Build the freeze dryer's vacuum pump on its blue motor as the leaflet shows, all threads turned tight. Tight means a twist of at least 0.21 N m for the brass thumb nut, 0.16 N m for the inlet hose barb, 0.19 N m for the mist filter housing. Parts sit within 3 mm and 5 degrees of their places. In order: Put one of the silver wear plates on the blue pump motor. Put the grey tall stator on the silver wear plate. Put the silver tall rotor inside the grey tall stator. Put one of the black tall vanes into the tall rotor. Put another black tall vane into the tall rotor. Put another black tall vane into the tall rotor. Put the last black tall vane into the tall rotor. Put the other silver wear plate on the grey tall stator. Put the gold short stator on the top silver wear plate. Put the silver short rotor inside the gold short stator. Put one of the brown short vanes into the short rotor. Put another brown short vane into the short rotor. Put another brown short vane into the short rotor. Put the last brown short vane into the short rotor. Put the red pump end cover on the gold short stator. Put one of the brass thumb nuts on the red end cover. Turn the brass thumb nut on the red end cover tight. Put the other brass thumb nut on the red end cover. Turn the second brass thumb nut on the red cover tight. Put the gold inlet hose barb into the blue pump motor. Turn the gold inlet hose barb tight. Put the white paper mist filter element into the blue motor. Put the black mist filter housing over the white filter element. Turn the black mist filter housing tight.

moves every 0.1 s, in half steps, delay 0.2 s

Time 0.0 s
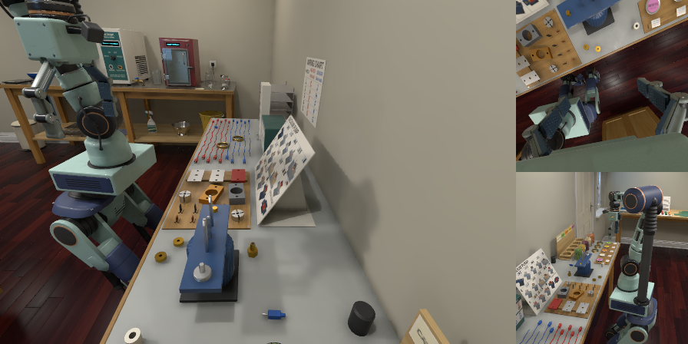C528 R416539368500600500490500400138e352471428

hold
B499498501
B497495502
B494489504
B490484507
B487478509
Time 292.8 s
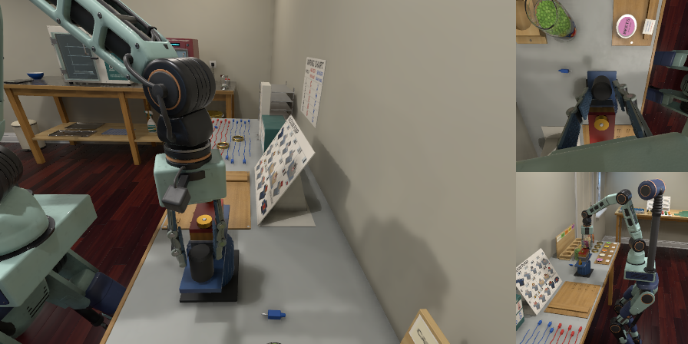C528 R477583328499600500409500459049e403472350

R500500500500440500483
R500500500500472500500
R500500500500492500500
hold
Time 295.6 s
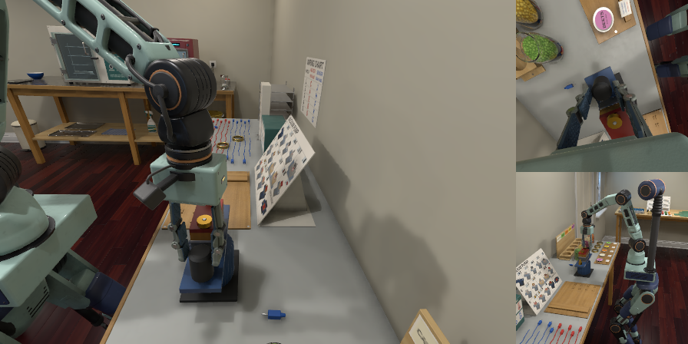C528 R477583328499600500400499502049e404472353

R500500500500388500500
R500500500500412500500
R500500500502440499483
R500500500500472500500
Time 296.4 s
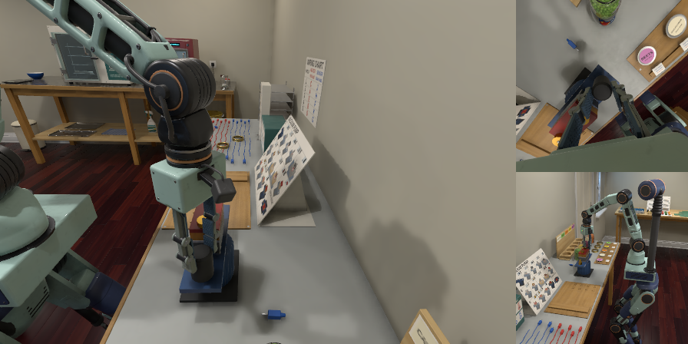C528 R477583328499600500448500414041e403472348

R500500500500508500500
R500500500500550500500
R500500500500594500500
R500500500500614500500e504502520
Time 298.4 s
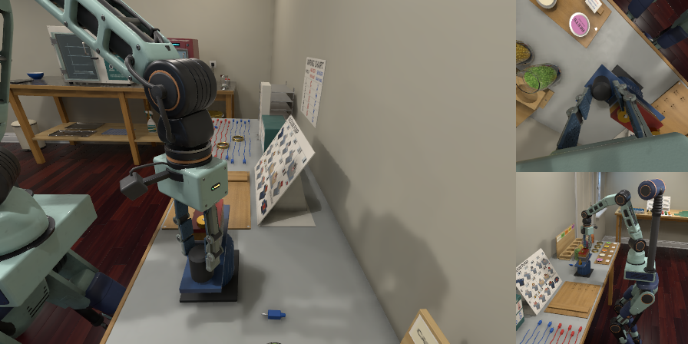C528 R477583328499600500411499545048e404473354

R500500500500380500500
R500500500500382500500
R500500500500388500500
R499500498500412500500
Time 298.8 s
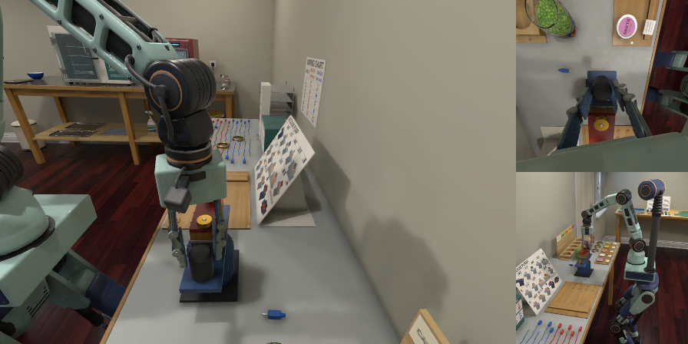C528 R477583328499600500409499458048e403472350

R500500500501444502483
R500500500501472502500
hold
hold
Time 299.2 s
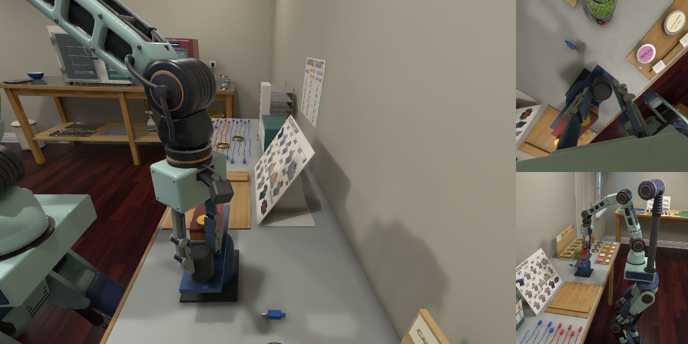C528 R477583328499600500447499415046e403472348

R500500500500500500500
hold
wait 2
R500500500500550500500e502502512
R500500500500600500500
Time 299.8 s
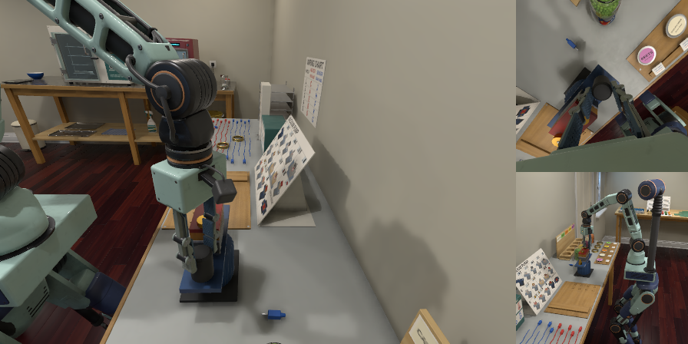C528 R477583328499600500449499414041e403472348

R500500500499616498500
R500500500499616498500
R500500500500618500500
R500500500498618501500
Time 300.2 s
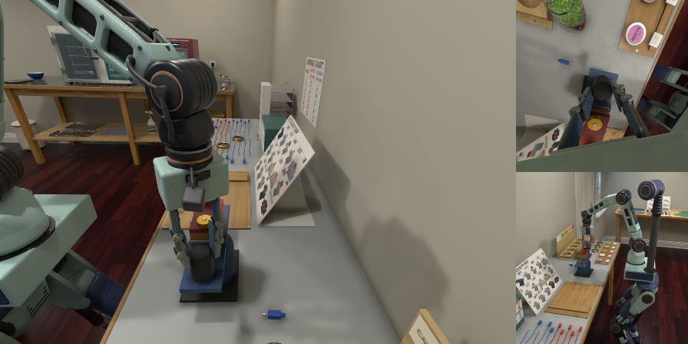C528 R477583328499600500409499458041e404472350

R500500500498618501500
R498498499498614501500
R498498499498588501500e503504522
R498498501498560501510
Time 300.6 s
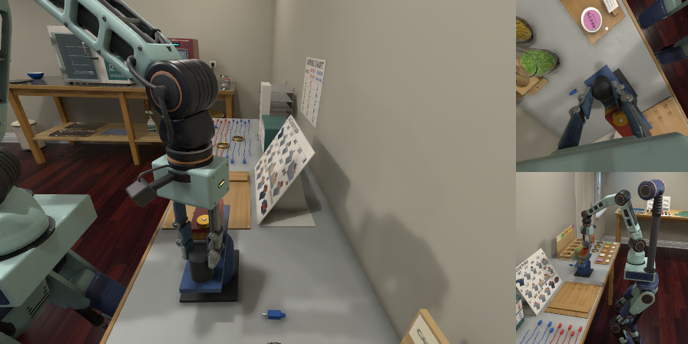C528 R477583328499600501410499544041e405473354

R498498501498530501508
hold
R500500500500500500500
R502502499500492500500
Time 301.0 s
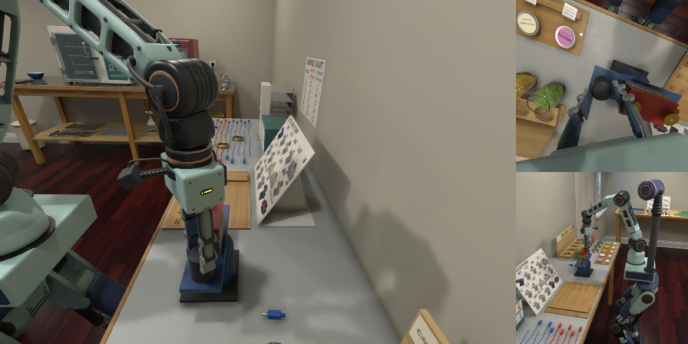C528 R477583328499600500441499581049e405474357

R500500500500450500500
R500500500500406500500
R499500498500386500500
R500500500500384500500
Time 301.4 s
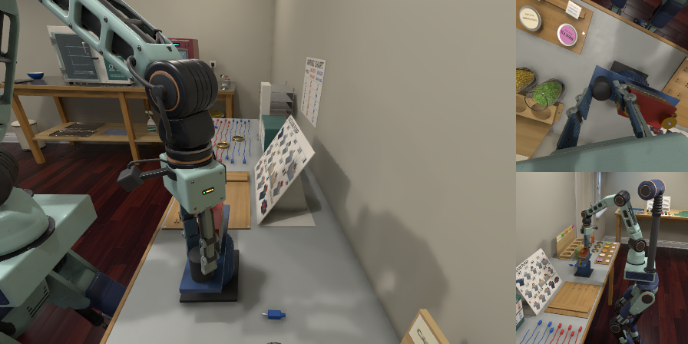C528 R477583328499600500429499571049e405473356

R500500500500382500500
R500500500502380499500
R500500500500382500500
R500500500500386500500
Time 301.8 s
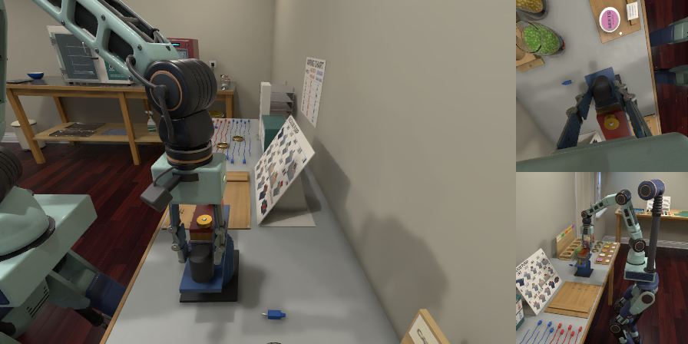C528 R477583328499600500400499490049e404472351

R500500500501412502500
R500500500501442502483
R500500500500470500500
hold
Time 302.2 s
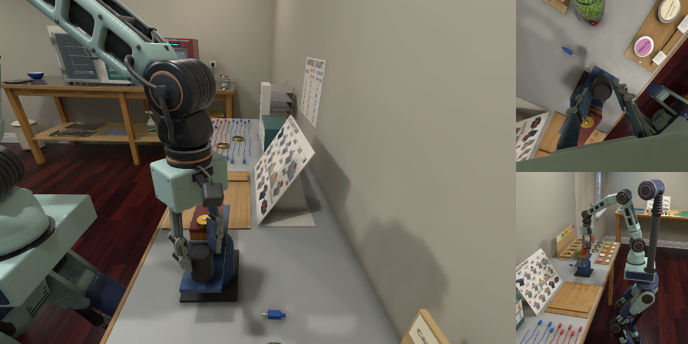C528 R477583328499600500438499422049e403472348

R500500500
hold
hold
R500500500500510500500
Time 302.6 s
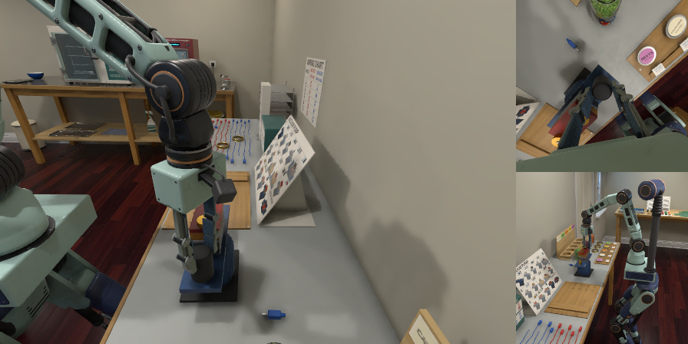C528 R477583328499600500449499414042e403472348

R500500500500550500500
R500500500500594500500
R500500500500614500500e504502520
R500500500500616500500
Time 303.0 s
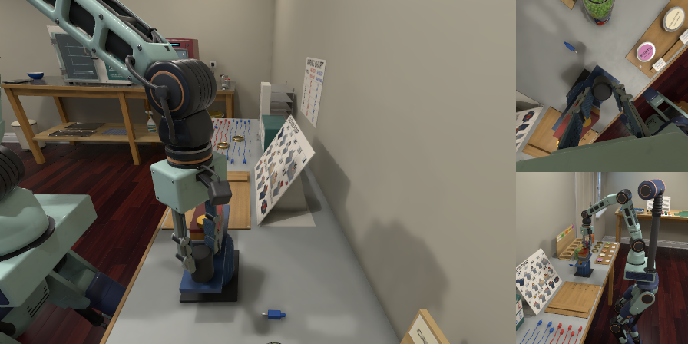C528 R477583328499600500435499424041e403472348

R500500500500618500500
R500500500500616500500
R500500500498620501500
R498500501498614501500
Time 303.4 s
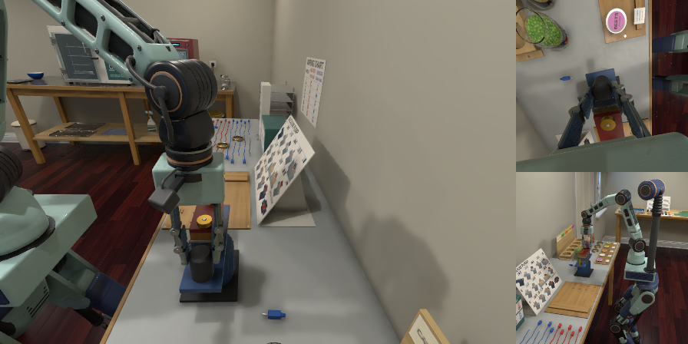C528 R477583328499600501400499500041e404472352

R498500501500588500500
R498498501500558500510
R498498501500530500507
hold
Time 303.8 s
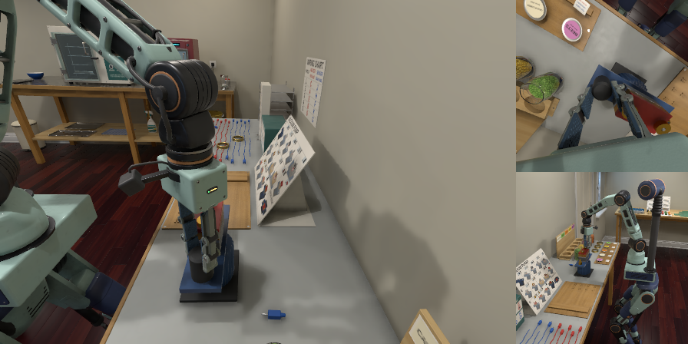C528 R477583328499600501431499572041e405473356

hold
R502502499500492500500
R500502500500450500500
R500500500500406500500
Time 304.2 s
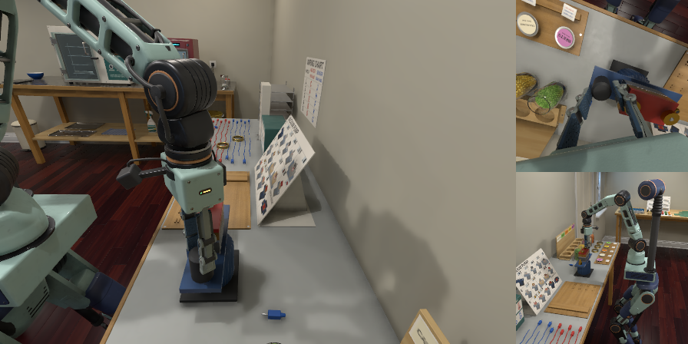C528 R477583328499600501441499581049e405473356

R499498498500384500500
R500500500500380500500
R500500500500384500500
R500500500500384500500
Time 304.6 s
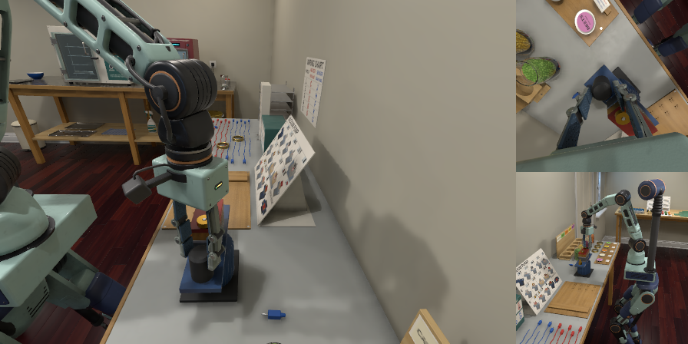C528 R477583328499600500406499534049e404473353

R500500500500380500500
R500500500500386500500
R500500500500414500500
R500500500501442502483
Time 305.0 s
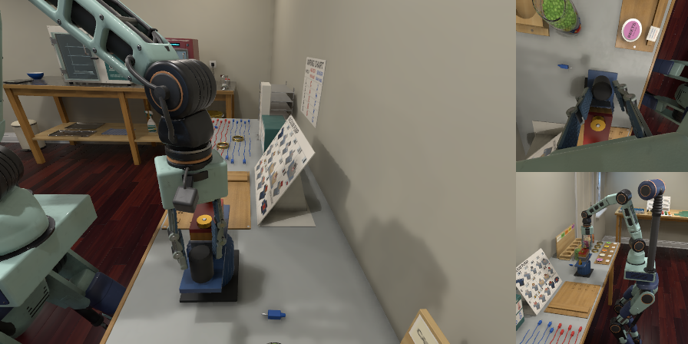C528 R477583328499600500415499447049e403472349

R500500500501470502500
hold
hold
hold
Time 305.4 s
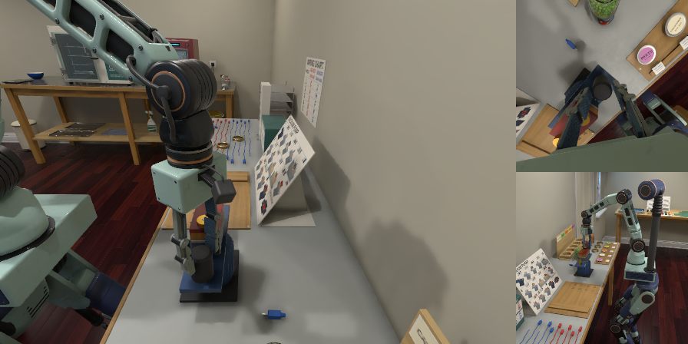C528 R477583328499600500448499414049e403472348

hold
hold
hold
R500500500500508500500
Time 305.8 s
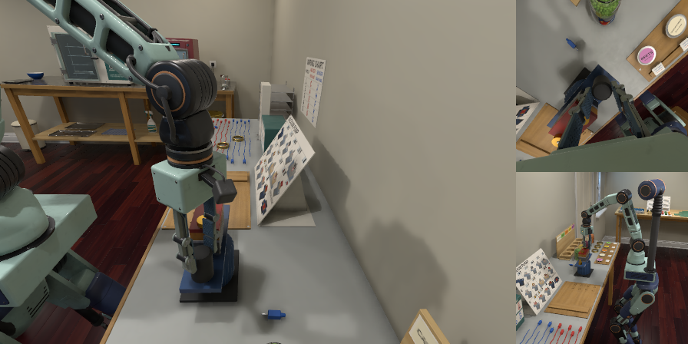C528 R477583328499600500449499414041e403472348

R500500500500550500500e502502512
R500500500499594498500
R500500500499614498500
R500500500500616500500
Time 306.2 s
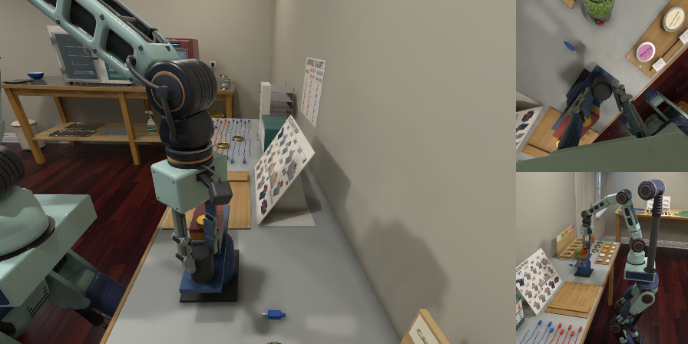C528 R477583328499600500435499424041e403472349

R500500500500618500500
R500500500499620498500
R499500498500616500500
R498500499500612500500e505504524
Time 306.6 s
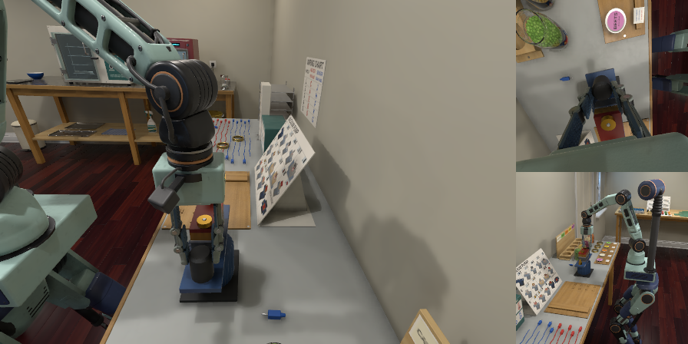C528 R477583328499600500400499502041e404472352

R498500499498588499500
R498500501498558501510
R498500501498530501507
hold
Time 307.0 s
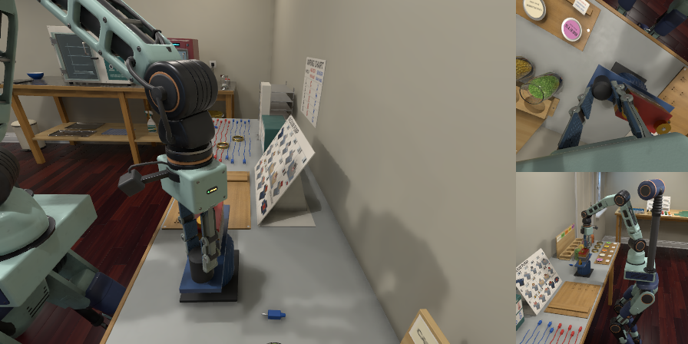C528 R477583328499600501431499572041e405473356

hold
R500500500500492500500
R500500500500450500500
R500500500500404500500
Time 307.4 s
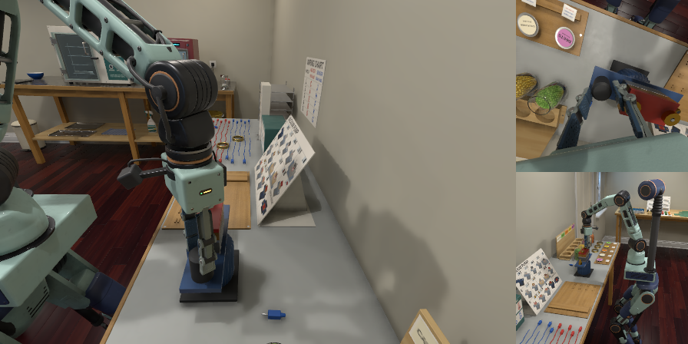C528 R477583328499600500441499581048e405474357

R499500498500386500500
R499500498502384499500
R500500500502380499500
R500500500500380500500
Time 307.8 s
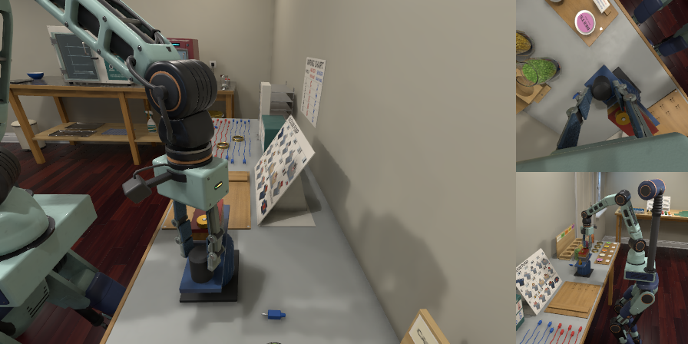C528 R477583328499600500406499535048e404473353

R500500500500382500500
R501500502501386502500
R500500500500412500500
R500500500500444500483
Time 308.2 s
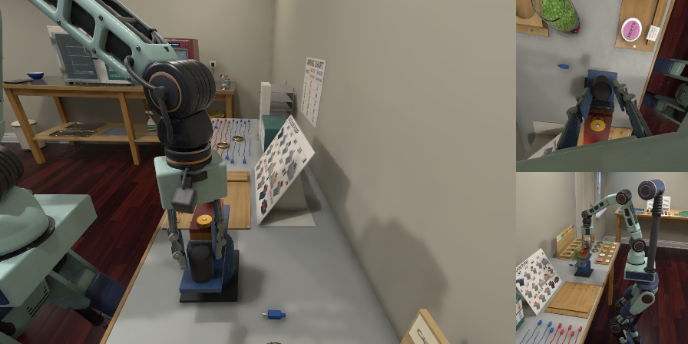C528 R477583328499600500414500448048e403472349

R500500500500470500500
hold
hold
hold
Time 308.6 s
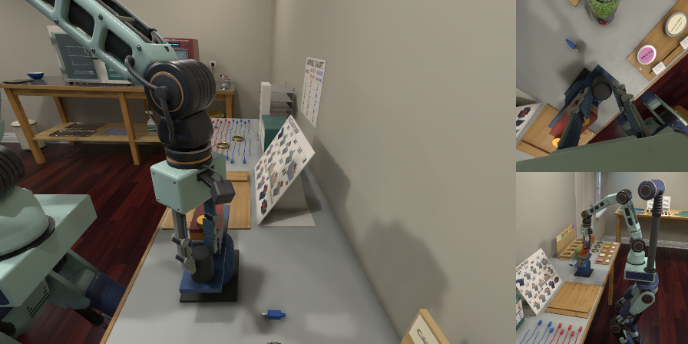C528 R477583328499600500448500414042e403472348

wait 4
R500502500
hold
hold
R500502500500550500500
R500502500500600500500
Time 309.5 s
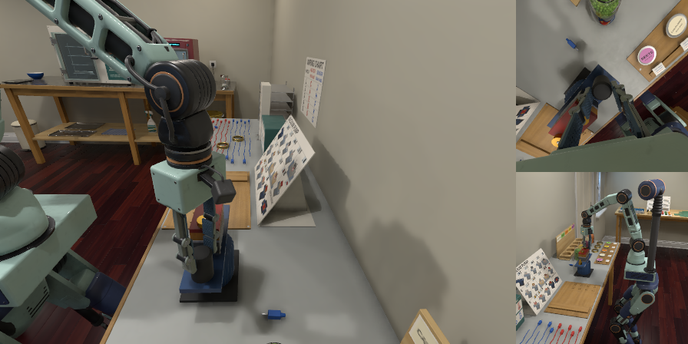C528 R477583328499600500448500414041e403472348

R500502500500616500500e506504519
R500502500500620500500
R500502500500618500500
R500502500500618500500
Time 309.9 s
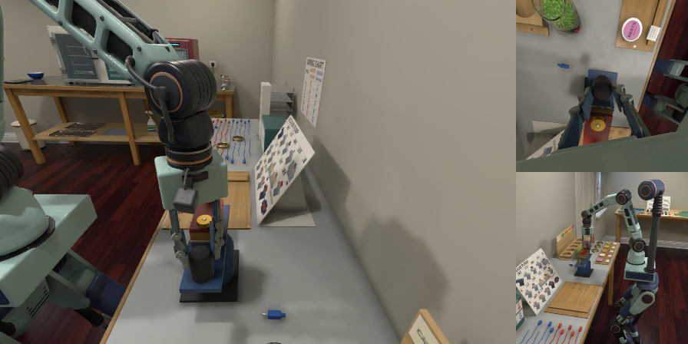C528 R477583328499600500405499467041e404472350

R500502500498618501500
R500502500498612501500
R498502499500590500500
R498502499500560500510
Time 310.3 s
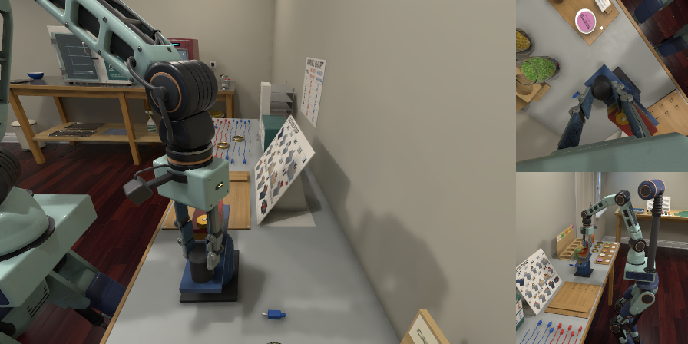C528 R477583328499600500415499553041e405473354

R498500501498528501508
R498500501
R500500500500502500500
R500500500500492500500
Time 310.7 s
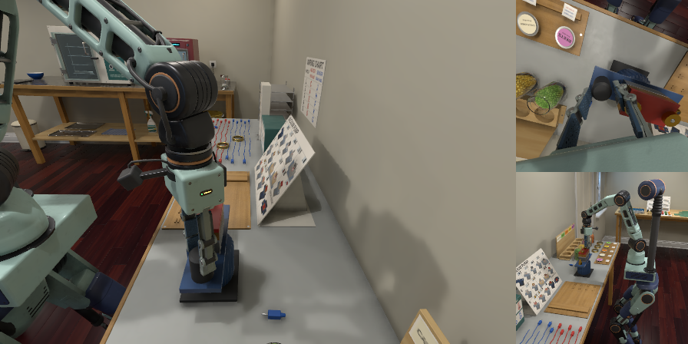C528 R477583328499600500441499581049e405473356

R502500499500450500500
R500500500500406500500
R499500498502386499500
R500500500502382499500
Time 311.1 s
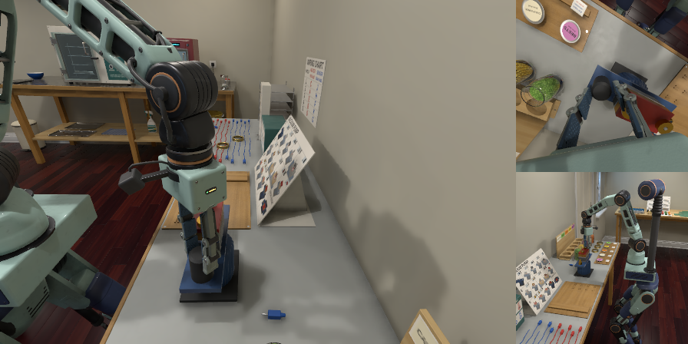C528 R477583328499600500423499563049e405473355

R500500500500382500500
R500500500500384500500
R500500500500382500500
R500500500500388500500
